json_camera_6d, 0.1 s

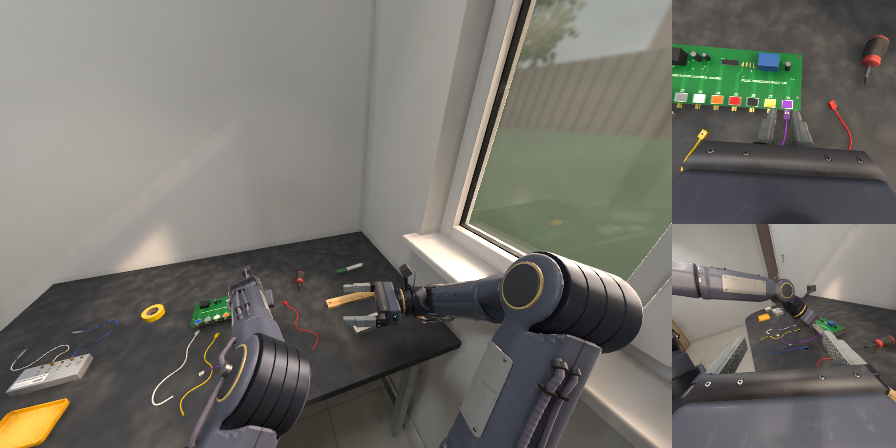R 31 202 571, -100 5 6, 3 -35 94, 110. L -263 282 755, -18 49 86, 95 -14 27, 21. Camera 648, 0 -89 -46
{"right": {"position": [0.031, 0.202, 0.571], "rotation": [-0.067, -0.936, -0.347, 0.035, -0.349, 0.936], "gripper": 0.110}, "left": {"position": [-0.263, 0.282, 0.755], "rotation": [-0.252, -0.863, 0.437, 0.952, -0.139, 0.274], "gripper": 0.021}}

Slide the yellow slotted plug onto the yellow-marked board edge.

{"right": {"position": [0.030, 0.202, 0.571], "rotation": [-0.068, -0.935, -0.348, 0.035, -0.351, 0.936], "gripper": 0.110}, "left": {"position": [-0.292, 0.289, 0.729], "rotation": [-0.154, -0.878, 0.453, 0.982, -0.086, 0.168], "gripper": 0.021}}
